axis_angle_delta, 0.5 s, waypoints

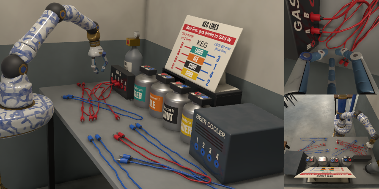R 578 313 885, 17 -1 -99, -91 37 -16, 23, tips 0 -19 147, 17 10 146, -17 10 146. Base. Camera -203 -1610 1478, 46 82 -33, 88 -47 6

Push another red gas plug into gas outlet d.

position: -2.5 2.4 0.3; rotation: 0.27 0.14 -0.95 53.5; gripper: 2.3; thumb: 0.0 -0.1 0.0; index: 0.0 0.0 0.0; middle: 0.0 0.0 0.0
base: 0.0 0.0 0.0
